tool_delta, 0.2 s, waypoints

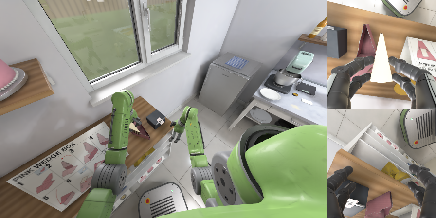R 70 722 374, -31 95 3, -11 0 -99, 105, tips 18 -61 147, 18 60 147, -18 60 147, -18 -61 147. L -200 594 356, -9 99 6, -59 -1 -81, 23, tips 18 19 146, 18 -20 146, -18 -28 146, -18 29 146. Base. Camera 1661, 0 77 64, 100 0 0

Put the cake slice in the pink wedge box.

R499499500501500501501t500499500i500500499m500500500r500499500 L499478530500503503486t500496499i500505498m500505499r500495499 B501500500
